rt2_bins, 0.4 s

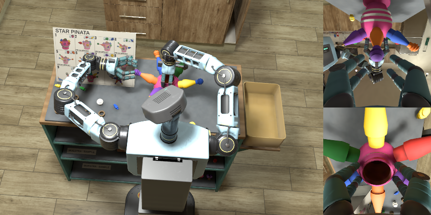R 487 13 1028, 0 0 -100, -99 11 0, 73, tips 19 -45 131, 19 45 131, -19 44 131, -19 -44 131. L 504 186 1064, -8 -100 -3, 100 -8 0, 53, tips 18 35 131, 19 -35 131, -19 -32 131, -19 31 131. Base. Camera -635 45 2566, 53 -1 -85, 5 -100 4

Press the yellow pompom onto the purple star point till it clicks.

0 127 127 142 128 128 128 84 128 128 128 128 127 128 128 127 128 128 128 128 129 145 130 131 127 125 64 128 131 128 128 127 128 128 125 128 128 131 128 128 128 128
